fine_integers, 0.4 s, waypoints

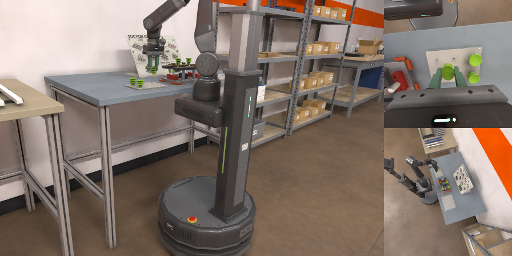R 336 134 953, 0 0 -100, -1 100 0, 29. Base. Camera -908 1044 1153, 67 -66 -33, -69 -72 5
33573,13393,95252,-122,31387,65,2938,0,0,0

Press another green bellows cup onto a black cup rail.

34005,5067,98485,-115,31397,5,2707,1,-13,-3
